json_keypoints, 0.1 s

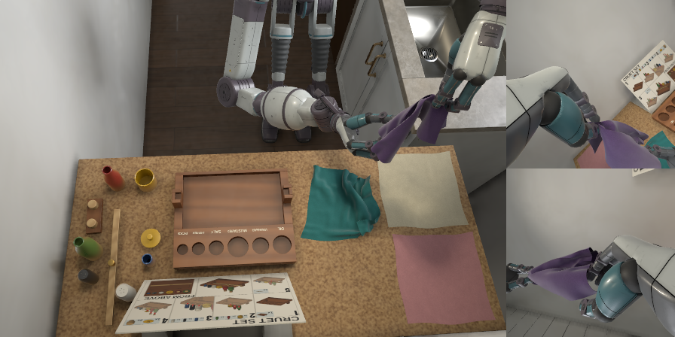R 729 81 348, 20 69 70, 96 -27 -1, 38, tips 22 29 153, 29 87 155, 6 87 154. L 787 104 567, 19 -5 -98, -93 30 -20, 0, tips 22 -43 153, 31 -60 154, 6 -58 153. Base. Camera 1215 -303 1214, -40 4 -91, 3 100 3
{"right": {"points": [705.4, -1.6, 263.8, 701.1, 88.6, 347.9, 756.6, 73.3, 347.4], "thumb": [21.6, 29.0, 153.0], "index": [29.4, 86.6, 154.7], "middle": [5.9, 87.3, 154.1]}, "left": {"points": [764.1, 110.1, 684.7, 777.7, 106.8, 565.1, 796.4, 100.8, 569.0], "thumb": [21.6, -42.6, 152.7], "index": [30.7, -60.5, 154.1], "middle": [5.5, -57.9, 153.0]}, "base": [0.0, 0.0, 0.000]}

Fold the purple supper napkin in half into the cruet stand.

{"right": {"points": [705.0, -0.4, 271.4, 700.7, 90.1, 355.2, 756.1, 74.9, 354.8], "thumb": [21.8, 28.9, 152.9], "index": [29.4, 86.1, 154.2], "middle": [5.9, 88.0, 153.9]}, "left": {"points": [763.9, 110.3, 684.9, 777.5, 106.9, 565.3, 796.2, 100.9, 569.3], "thumb": [22.4, -54.5, 149.4], "index": [29.4, -50.6, 150.0], "middle": [5.8, -56.0, 152.0]}, "base": [0.1, 0.0, 0.000]}
